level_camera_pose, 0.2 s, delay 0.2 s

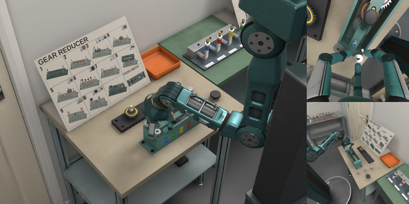R 0 1145 1003, -1 100 1, 64 1 -77, 39, tips 0 -28 152, 24 14 152, -24 14 152. Base. Camera 1243, -1 71 71, 100 1 0
R500786501499600501564501423039t500500500i500500500m500500500 B500500500

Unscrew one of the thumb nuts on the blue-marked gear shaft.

R501786499499600500553501415045t500497500i502501500m498502500
